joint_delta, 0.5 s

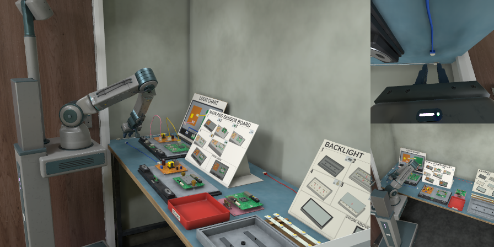R joints 33 62 57 125 -9 6 -80, 445 259 873, 0 73 -68, -100 0 0, 24. Torso joints 547. Base. Camera -391 -1655 1431, 54 81 -23, 83 -55 0

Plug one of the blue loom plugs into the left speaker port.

R502524494504491481491500 B500500500
